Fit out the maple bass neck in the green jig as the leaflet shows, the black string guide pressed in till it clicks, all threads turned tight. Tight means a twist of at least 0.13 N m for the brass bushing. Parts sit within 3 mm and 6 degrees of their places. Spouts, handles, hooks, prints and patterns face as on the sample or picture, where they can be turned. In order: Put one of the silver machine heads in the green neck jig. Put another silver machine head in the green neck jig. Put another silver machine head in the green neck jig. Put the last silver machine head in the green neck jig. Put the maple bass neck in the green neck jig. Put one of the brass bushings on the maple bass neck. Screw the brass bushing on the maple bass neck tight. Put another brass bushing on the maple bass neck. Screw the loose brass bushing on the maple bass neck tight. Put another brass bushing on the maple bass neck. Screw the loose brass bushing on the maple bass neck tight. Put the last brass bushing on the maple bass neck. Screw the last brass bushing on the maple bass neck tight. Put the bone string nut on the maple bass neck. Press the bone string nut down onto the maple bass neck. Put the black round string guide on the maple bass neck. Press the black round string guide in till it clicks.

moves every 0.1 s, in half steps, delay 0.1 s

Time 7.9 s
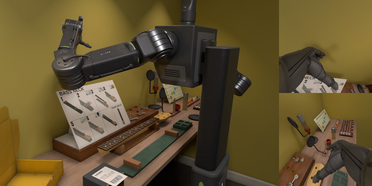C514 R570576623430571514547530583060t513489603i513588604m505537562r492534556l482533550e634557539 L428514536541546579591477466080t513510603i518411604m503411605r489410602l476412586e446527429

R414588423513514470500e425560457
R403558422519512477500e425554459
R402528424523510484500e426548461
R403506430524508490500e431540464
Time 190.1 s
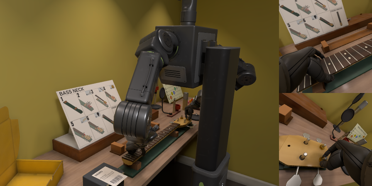C514 R587629606499600500452500588004t512528605i513551607m505537559r492533553l483533548e645542545 L503630487524590537584500446034t512492604i512429605m505462553r492464547l482465543e499554394

R502502500m500500497r500500498l500500498
hold
Rm500500498r500500498l500500498
Rm500500498r500500498
hold
R502502500500506498500t505532484i507467482m500500498r500501498l500501499
R502502500500516498500i507466481m500501498
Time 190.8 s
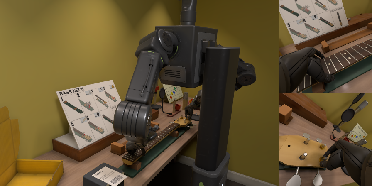C514 R587629606499600500452500588004t512527605i513551606m505537554r492533549l482533544e645542545 L503630487524590537584500446034t512492604i512429605m505462553r492464547l482465543e499554394

R502502500500524498500t506533483l500501499
R501502498498530500500r499501499l500501499
R501502498498532500500
R502502500498534500500
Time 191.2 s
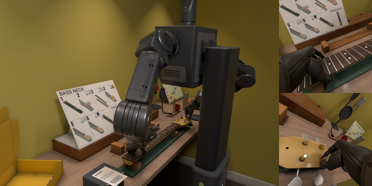C514 R587629606500600500460500592004t511528604i514551607m505538553r492534548l482534543e643545541 L503630487524590537584500446034t512492604i512429605m505462553r492464547l482465543e499554394

R502502500500534498500
R502502500500534498500
R502502500500534498500
R502502500500534500500t510532484r500501499e468536465
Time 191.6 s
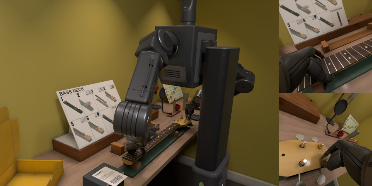C514 R587629606499600500476500597004t509528604i514551607m505538553r491535547l482535543e639551535 L503630487524590537584500446034t513492605i513429605m505462553r492464547l482465543e499554394

R502502500498534500500
R502502500498534500500
R501502498498536499500t512533483r500501500
R501502498500536498500
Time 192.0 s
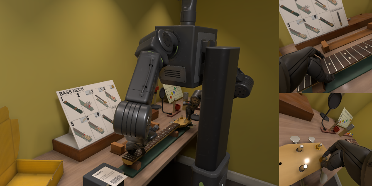C514 R587629606499600499493501600004t509528604i514550607m505538553r491536547l482535543e635556530 L503630487524590537584500446034t513492605i513429605m505462553r492464547l482465543e499554394

R501502498500534498500
R501502498500534500500e466528482
R503502497498528500500
R503502497498520500500t514533483i506467481
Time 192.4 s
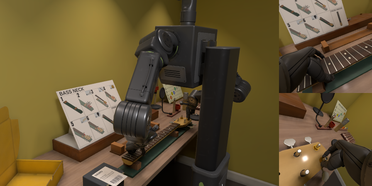C514 R587629606499600500510500599004t509528604i514551607m505538553r491536547l482535543e629561526 L503630487524590537584500446034t513492605i513429605m505462553r492464547l482465543e499554394

hold
hold
hold
hold
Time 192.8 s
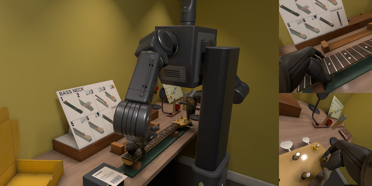C514 R587629606499600499518501598004t509528604i514550606m505538553r491536547l482535543e628563525 L503630487524590537584500446034t512492605i513429605m505462553r492464547l482465543e499554394

R502500500500500500500t515533482
hold
hold
hold
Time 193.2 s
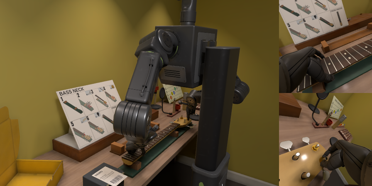C514 R587629606499600499518501598004t510528605i514550606m505538553r491536547l482535543e628563525 L503630487524590537584500446034t512492605i513429605m505462553r492464547l482465543e499554394

R500500500500500500500
hold
hold
Rt515534482i507468483
Rt511525489i504476489
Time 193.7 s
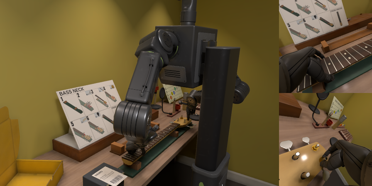C514 R587629606499600500517500599004t511527605i514550606m505538553r491536547l482535543e628563525 L503630487524590537584500446034t512492605i512429605m505462553r492464547l482465543e499554394

R501500498500504498500t503508498i501493498
R501502498t499500500i501500500
R501502498498504499500t499499500i500501500
Rt500498500i500501500
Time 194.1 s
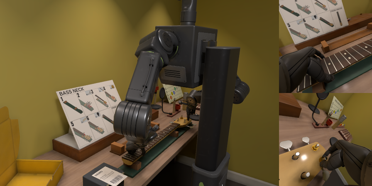C514 R587629606499600500518500598006t511526605i514552607m505538553r491536547l482535543e628563525 L503630487524590537584500446034t512492605i512429605m505462553r492464547l482465543e499554394

R502502500498502500500t501497499i500502499
R502502500t501495500i499505499m500500502r500500501l500500501
Rt501493500i499509499m500500503r500498503l500499503
Rt501496500i498508499m500498506r500498505
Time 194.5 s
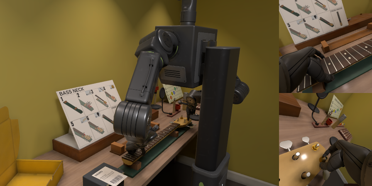C514 R587629605499600499518501598009t511524604i514554606m505538553r491536547l482535543e627563525 L503630487524590537584500446034t512492605i513429605m505462553r492464547l482465543e499554394

Ri499507499m500499505r500499503l501499504
Ri499503499m500500505r500500502l500500503
Ri500498500m500500504r500500502
R500498500
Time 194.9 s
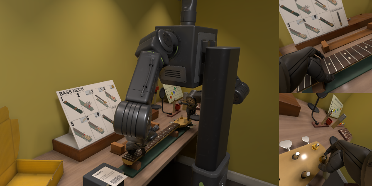C514 R587629605499600499519501598018t512519604i512563605m505537559r492534551l482533547e627563525 L503630487524590537584500446034t512492605i512429605m505462553r492464547l482465543e499554394

R500494500i500497501r500500502l500500501
R500494500m500500501r500500502
Ri500498500
Rl501500501
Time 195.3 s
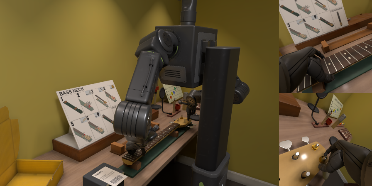C514 R587628605499600499519501598017t512519604i512560606m505536562r492534554l481534549e627563525 L503630487524590537584500446034t512492605i512429605m505462553r492464547l482465543e499554394

Rr500500501
hold
Rl500499501
hold
R500498500500494500500t500503500i500498500
R500498502500468500500t501508498i501492498r500500499l500500499
R500500502502438500500t500502500i500498500r500499500l501500500
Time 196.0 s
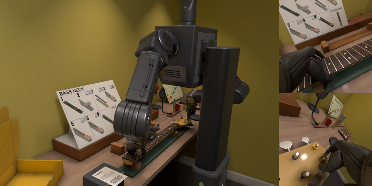C514 R587628605499600499518501598014t512520604i513558605m505536562r492534555l482533550e628563525 L503630487524590537584500446034t512492605i512429605m505462553r492464547l482465543e499554394

R500500502500414502500t501509498i501491498m500500499r500500499l500500499
R500500500500404502500t502518494i503483494m500500497r500500498l500500498e593390604
R500500500500400502500t500497501i500502501m500500501r500500501l500500501
R500500498500400502500i498507502r500500501l500500501
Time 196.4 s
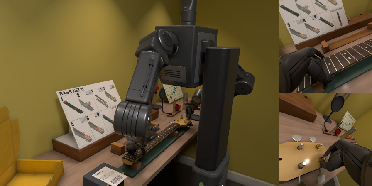C514 R587628606500600500476500597000t514531602i514548603m505536560r492534554l482533549e639552533 L503630487524590537584500446034t512492605i513429605m505462553r492464547l482465543e499554394

R500502498499410502500t499489503i498511503m500500502
R500504498499422502500t499494501i498511502e517416615
R500502500498432500500t500499500i500504500e504448580
R500500500500438500500i500499500e498470550
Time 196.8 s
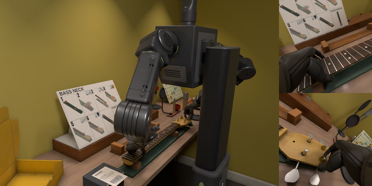C514 R587628606499600499435500576015t512520605i512560606m505536563r492534555l482533550e647536553 L503630487524590537584500446034t512492605i512429605m505462553r492464547l482465543e499554394

R500498502500442502500e497482536
R500496502502444501500i500497500e495490528
R499496502502448501500e494502516
R497496503500462502500
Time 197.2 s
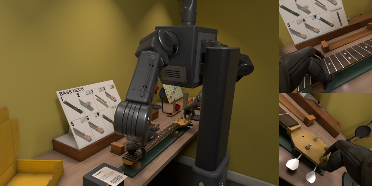C514 R588628606500600499415501552013t513521605i513558606m505536562r492534555l482533550e646532560 L503630487524590537584500446034t512492605i512429605m505462553r492464547l482465543e499554394

hold
hold
R498498499500496502500
hold
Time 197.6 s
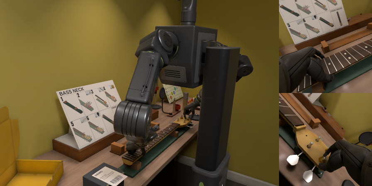C514 R587628606499600499409500541013t513521605i513557606m505536562r492534555l482533550e646533561 L503630487524590537584500446034t512492605i512429605m505462553r492464547l482465543e499554394

hold
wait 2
R498500500
R496500501500498500500
R496502501e498512492
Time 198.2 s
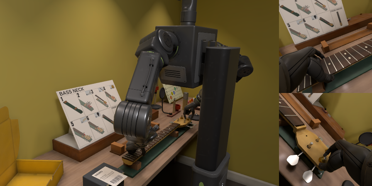C514 R587628606499600499408499540013t513521605i513557606m505536562r492534555l482533550e646533560 L503630487524590537584500446034t512492605i512429605m505462553r492464547l482465543e499554394

Re498516484
R498504499
R500504498e497520480
R500504498e498516484
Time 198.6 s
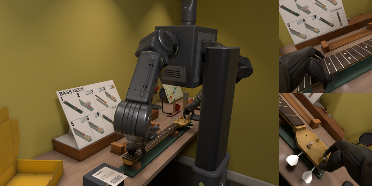C514 R587628606499600499408499540013t513521605i513557606m505536562r492534555l482533550e645535558 L503630487524590537584500446034t512492605i512429605m505462553r492464547l482465543e499554394

hold
hold
Rt500503500i500495500
Rt500505500i501493500
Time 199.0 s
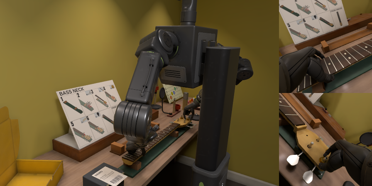C514 R587629606499600499408499539013t513521605i513557606m505536562r492534555l482533550e645537557 L503630487524590537584500446034t512492605i512429605m505462553r492464547l482465543e499554394

Ri501493500
Rt500505500i501492499
Rt500502500i500496499
Rt501511496i502487495m500500499r500500499l501500499
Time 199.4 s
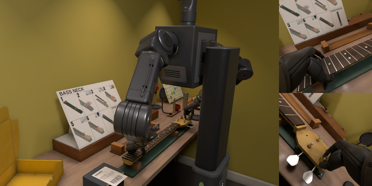C514 R587629606499600499408499539007t513524605i513552606m505536562r492534555l482533550e645537556 L503630487524590537584500446034t512492605i512429605m505462553r492464547l482465543e499554394

Rt502521492i504478490m500500497r500500497l501500498
Rt503527488i505473486
Ri505474487m500500497l501500498
Rm500500497r500500498l501500498
Rr500500498
Rm500500497r500500498l500500498
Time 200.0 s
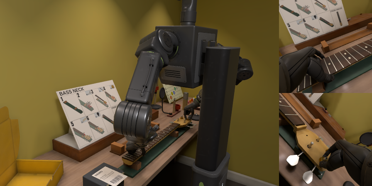C514 R587629606499600499408499539004t513526604i513550605m505536559r492534553l483533548e645537556 L503630487524590537584500446034t512492605i512429605m505462553r492464547l482465543e499554394

hold
Rm500500497r500500498l500500498
hold
R500500500500502500500t503530486i506470483m500500498r500501498l500501498
R500500500500508500500t505536480i508464477m500501498e501500496
R500500500500514500500t505537479i508464476e501502489
